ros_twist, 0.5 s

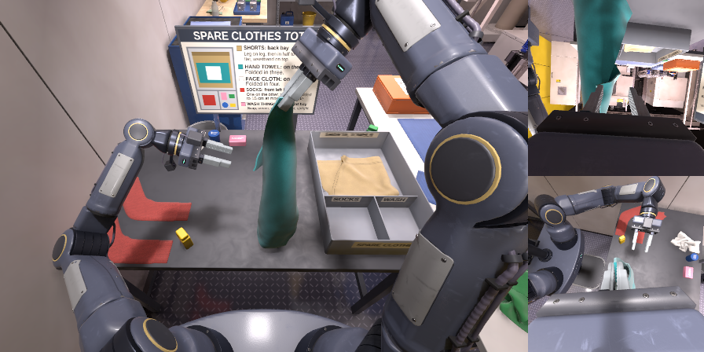R 456 -38 540, -16 60 -79, 95 30 3, 3. L 524 105 327, 1 -93 -37, 100 1 0, 46. Base. Head 0 49. Camera 51 1 785, 66 0 -75, 0 -100 0

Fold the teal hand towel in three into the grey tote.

right_twist: {linear: {x: 0.001, y: 0.000, z: 0.000}, angular: {x: 0.00, y: 0.00, z: 0.00}}
right_gripper: {position: 0.003}
left_twist: {linear: {x: -0.071, y: -0.005, z: 0.024}, angular: {x: -0.04, y: -0.01, z: 0.60}}
left_gripper: {position: 0.041}
cmd_vel: {linear: {x: 0.000, y: 0.000}, angular: {z: 0.000}}
head: {pan: 0.00, tilt: 0.00}
